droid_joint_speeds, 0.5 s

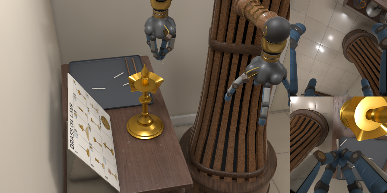R joints -34 -32 49 140 26 -115 113, 309 -397 301, -1 0 -100, -38 -93 0, 0, tips 0 -9 180, 9 -2 180, -1 9 180, -10 1 180. L joints -89 46 91 107 -47 -101 76, 533 -12 289, 0 0 -100, 0 -100 0, 195, tips 0 110 179, 110 0 179, 0 -110 179, -110 0 179. Torso joints 698. Base. Camera 1589 -261 1134, -76 -12 -63, -15 99 0

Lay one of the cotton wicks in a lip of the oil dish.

[-0.79, -0.06, 0.46, -0.11, 0.24, 0.00, 0.38, 1.00, 0.000, 0.000, 0.000, 0.000, 0.000, 0.000, 0.000, 0.000, 0.000, 0.000, 0.000, 0.000, 0.01, 0.00, 0.00, 0.00, 0.00, 0.00, 0.00, 0.00, 0.000, 0.000, 0.000, 0.000, 0.000, 0.000, 0.000, 0.000, 0.000, 0.000, 0.000, 0.000, -0.002, 0.000, 0.000, 0.000]
